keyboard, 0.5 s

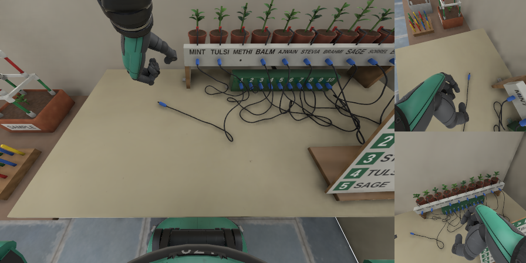R 289 -16 194, -62 76 21, 52 20 83, 14, tips 17 26 106, 17 68 108, 6 43 74, -10 41 66, -22 39 60. L -83 189 327, 49 74 47, 84 -54 -3, 14, tips 17 -26 107, 17 -68 107, 6 -43 74, -10 -40 66, -21 -39 60. Base. Head 0 43. Camera 409, 0 82 57, 100 0 0

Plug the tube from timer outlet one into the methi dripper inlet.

B -31 111 0.1
